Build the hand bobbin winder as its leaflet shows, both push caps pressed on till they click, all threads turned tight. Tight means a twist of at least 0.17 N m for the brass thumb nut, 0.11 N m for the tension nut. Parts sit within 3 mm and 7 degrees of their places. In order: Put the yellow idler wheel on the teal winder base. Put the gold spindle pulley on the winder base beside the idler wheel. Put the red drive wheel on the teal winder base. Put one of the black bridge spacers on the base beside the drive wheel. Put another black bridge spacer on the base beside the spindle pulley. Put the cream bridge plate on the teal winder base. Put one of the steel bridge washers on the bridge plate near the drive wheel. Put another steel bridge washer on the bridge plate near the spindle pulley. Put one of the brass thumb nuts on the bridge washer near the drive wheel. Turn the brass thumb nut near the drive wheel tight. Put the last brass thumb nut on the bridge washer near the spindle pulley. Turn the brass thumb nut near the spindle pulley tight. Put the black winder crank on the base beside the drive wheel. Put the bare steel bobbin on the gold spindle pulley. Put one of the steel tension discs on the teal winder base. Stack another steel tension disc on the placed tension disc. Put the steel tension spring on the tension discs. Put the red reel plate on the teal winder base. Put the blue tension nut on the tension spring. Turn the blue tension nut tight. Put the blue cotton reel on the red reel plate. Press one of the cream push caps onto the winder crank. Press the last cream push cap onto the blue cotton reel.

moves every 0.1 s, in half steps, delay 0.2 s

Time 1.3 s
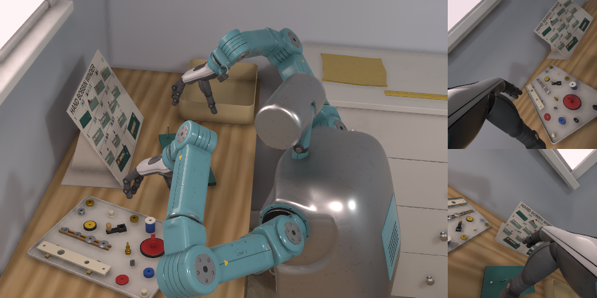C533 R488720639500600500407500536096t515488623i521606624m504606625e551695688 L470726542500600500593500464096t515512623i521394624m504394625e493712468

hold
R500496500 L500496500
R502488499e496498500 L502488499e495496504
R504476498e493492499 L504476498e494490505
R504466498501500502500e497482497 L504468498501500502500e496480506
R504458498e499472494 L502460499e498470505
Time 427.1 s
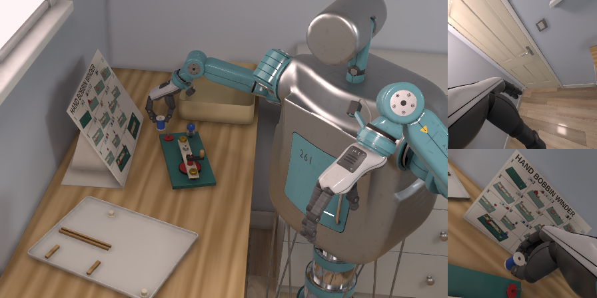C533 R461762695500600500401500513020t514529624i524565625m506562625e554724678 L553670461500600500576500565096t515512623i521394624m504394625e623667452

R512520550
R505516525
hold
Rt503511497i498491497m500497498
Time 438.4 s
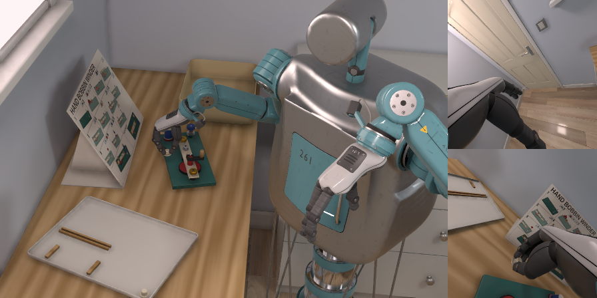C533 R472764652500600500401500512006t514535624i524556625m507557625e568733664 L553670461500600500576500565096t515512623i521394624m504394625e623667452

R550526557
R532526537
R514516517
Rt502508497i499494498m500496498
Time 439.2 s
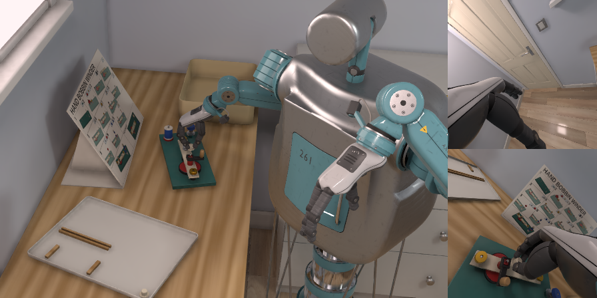C533 R485770667500600500401500512007t514535624i524556625m507557625e581725662 L553670461500600500576500565096t515512623i521394624m504394625e623667452

hold
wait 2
R503510485504500507500e513496490
R505516472509500511500e522498478
R505512476e519502480
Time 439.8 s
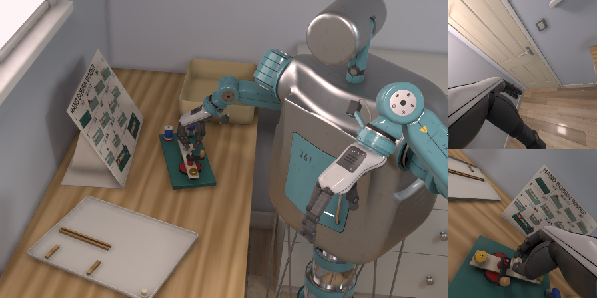C533 R485771666498600501401498512007t515535624i524556625m507557625e582725662 L553670461500600500576500565096t515512623i521394624m504394625e623667452

R501504490502500503500e505500493
hold
R500500500
hold
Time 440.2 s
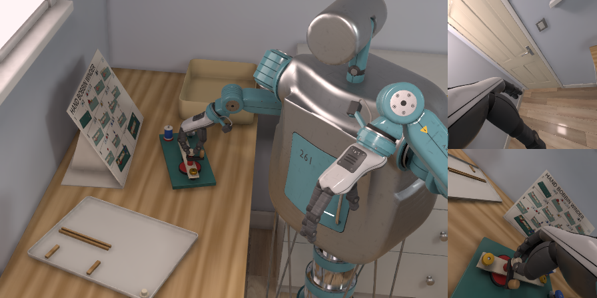C533 R486772663495600504401494512007t515535624i524556625m507557625e585725659 L553670461500600500576500565096t515512623i521394624m504394625e623667452

hold
hold
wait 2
R497504504e498496508
R496508505e495494512
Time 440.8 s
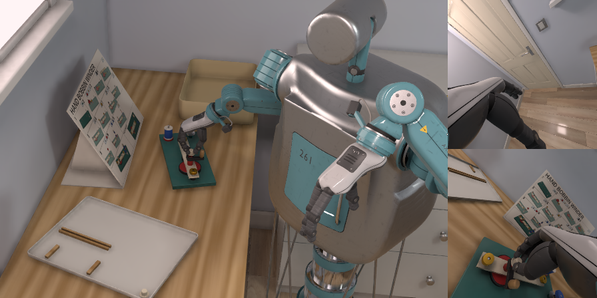C533 R486772663495600504401494512007t515535624i524556625m507557625e585725659 L553670461500600500576500565096t515512623i521394624m504394625e623667452

R497510502e497496506
R500512500e500500500
hold
Rm499497499
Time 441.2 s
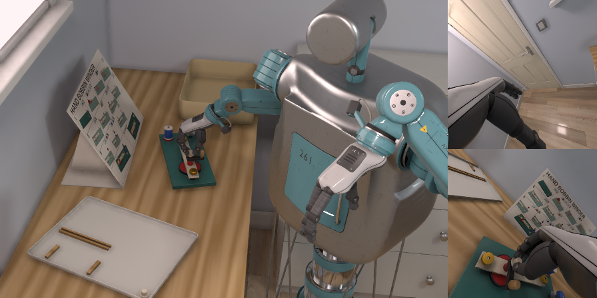C533 R485774664495600504401494512007t515535624i524556625m507557625e584724661 L553670461500600500576500565096t515512623i521394624m504394625e623667452

hold
hold
R500506500
R500512500e498496505
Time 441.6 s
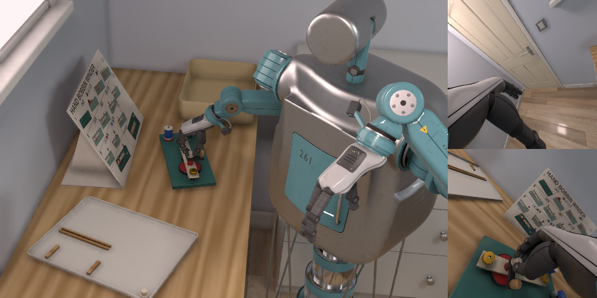C533 R485775664495600504401494512007t515535624i524556625m506557625e584724661 L553670461500600500576500565096t515512623i521394624m504394625e623667452

R500512500e499494507
R500512500t502510497i498493497
R500514500t502512497i498492497
Rt503513496m500496498
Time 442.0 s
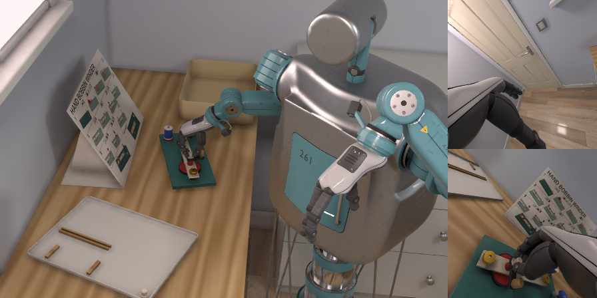C533 R485776664494600505401494512007t515535624i524556625m506557624e584724661 L553670461500600500576500565096t515512623i521394624m504394625e623667452

R503514501t503514496i498492497m500496499
hold
R502508499i498491496
R502502499
R500498500
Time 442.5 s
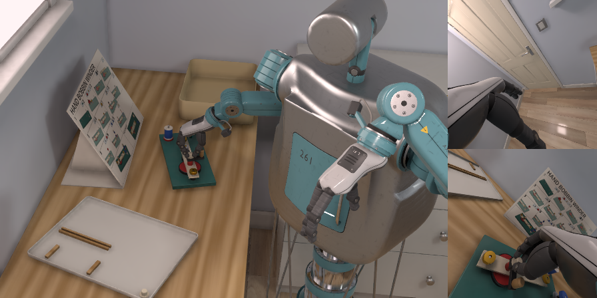C533 R485776664494600505401493512007t515535624i524555625m506557624e584724661 L553670461500600500576500565096t515512623i521394624m504394625e623667452

R500496500
R500496500t502511497i497492497m500497499
Rt501509497
Ri498494498
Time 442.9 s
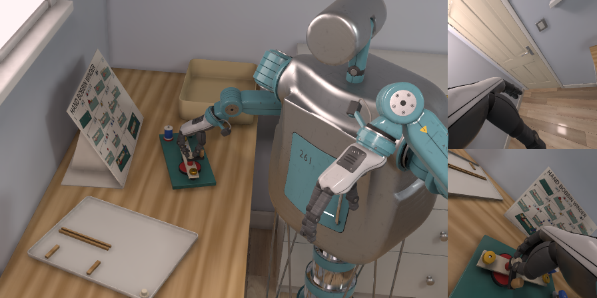C533 R485776664495600504401494512006t515535624i524555625m506557625e584723662 L553670461500600500576500565096t515512623i521394624m504394625e623667452

Ri498493497
Rt502511497i499492497
Rt502514496i498491497m500495498
hold
hold
Ri498491496
hold
hold
R500496500
hold
R501496502
hold
hold
R500496500
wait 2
Rt501507498i499496498m500497499
Rt500501500i500500501m500499500
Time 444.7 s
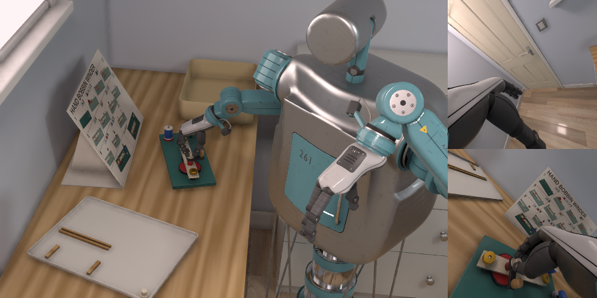C533 R485775663495600504401494512007t515535624i524556625m506557625e584723662 L553670461500600500576500565096t515512623i521394624m504394625e623667452

Rt500499500i500501500m500501500
Rt500498500i500501500m500502500
Ri500502499m500503499
Rt500498500i500503500m500503500
Rt500496500i500507500m500505500
hold
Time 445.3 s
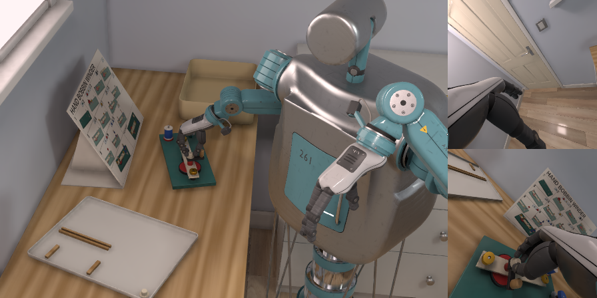C533 R485775664494600504401494512012t515532625i524558625m506560625e584723662 L553670461500600500576500565096t515512623i521394624m504394625e623667452

Rt501498500i500504500
hold
R500494500
R501484497
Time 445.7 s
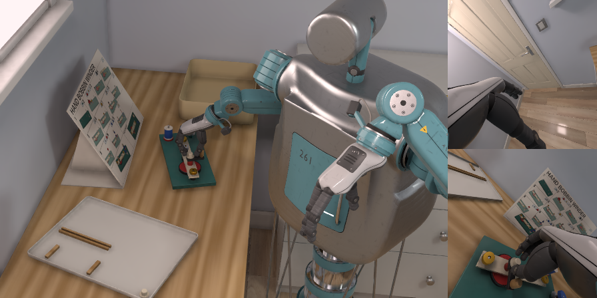C533 R485775664495600504401494512020t515529625i524564625m506564625e584723662 L553670461500600500576500565096t515512623i521394624m504394625e623667452

R498478492
R498480488
R498486488
hold
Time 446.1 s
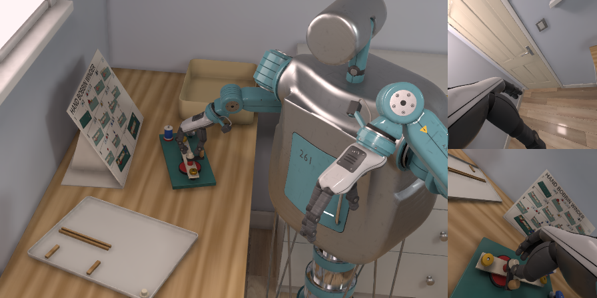C533 R485772663495600504401494512020t515529625i524564625m506564625e584722663 L553670461500600500576500565096t515512623i521394624m504394625e623667452

hold
hold
Rt500499500i500502501
Rt499490502i499512503m499493494
Rt499476502i496527502m499481476
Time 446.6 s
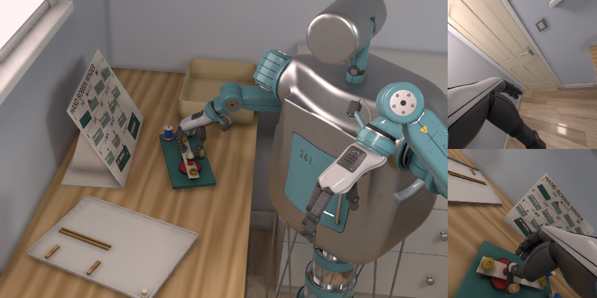C533 R485770661495600504401494512021t515529625i524565626m506564625e584723663 L553670461500600500576500565096t515512623i521394624m504394625e623667452

Rt500466500i493535499m499481462
Rt501469497i494529496m501489461
Rt501479496i495517496m501497473
hold
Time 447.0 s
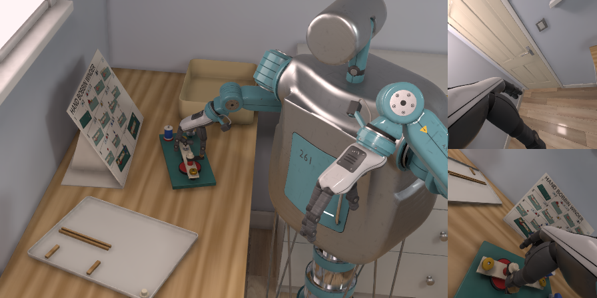C533 R485770661495600504401494512058t515498626i518599626m505544589e584723663 L553670461500600500576500565096t515512623i521394624m504394625e623667452

Rm500499494
hold
R491498489t500501501i500498501
R477496472500498500500
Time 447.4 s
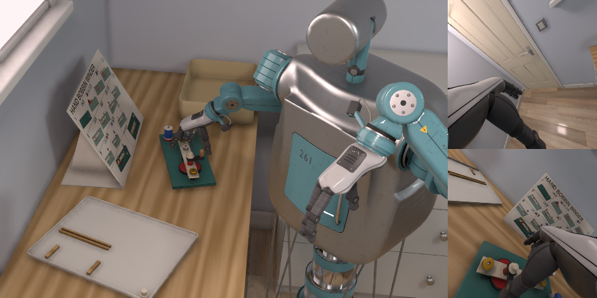C533 R485770661495600504401494512072t515488623i516606624m506543575e584723663 L553670461500600500576500565096t515512623i521394624m504394625e623667452

R463492459t500504501i500496501
R457492451499496498500t500508502m500500499
R454490446t500504501i500496501
R454490446500496500500t500505501i500494501e432524518
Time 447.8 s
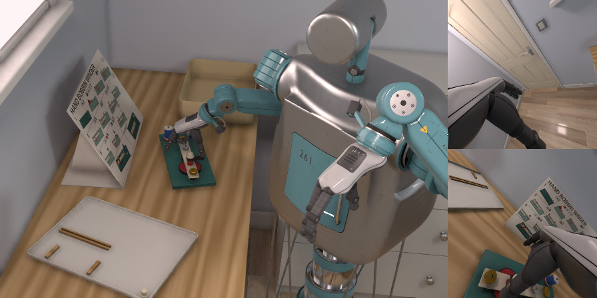C533 R478769654495600504401495510066t515492624i516602625m506543575e576729663 L553670461500600500576500565096t515512623i521394624m504394625e623667452

R454490446500496500500t500508501i500490502m500500498e429516524
R455492445t500503500i500497500m500500501e427522513
R454492446499496498500t500502499i500498499m500500501e425530496
R454492446t500500499i500500499e425530489
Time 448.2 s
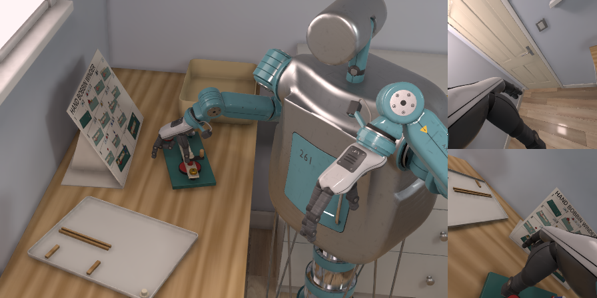C533 R469767642495600504400495508054t515500625i516593626m506543573e561735666 L553670461500600500576500565096t515512623i521394624m504394625e623667452

R454492446500496500500t499502499i499497499
R455494445500496500500t499504500i499497500
R454494446499496498500t500505500i500495500
R454494446497496499500t500503500i500498500
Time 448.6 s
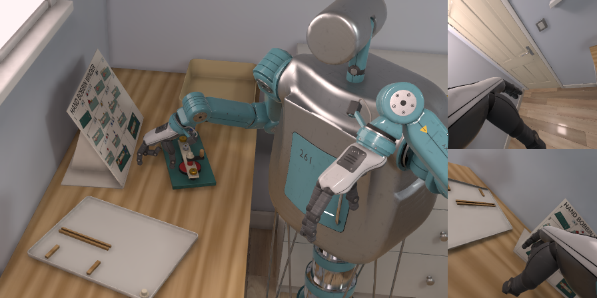C533 R460766632496600504400495506053t515500624i515592625m506543574e549739664 L553670461500600500576500565096t515512623i521394624m504394625e623667452

R454496446t500505500i500494500m500500499
R456498447500496500500t500501500i500498500m501500500
R456498447500496500500t500505500i500494500
R458498446497496499500t500504500i500495500
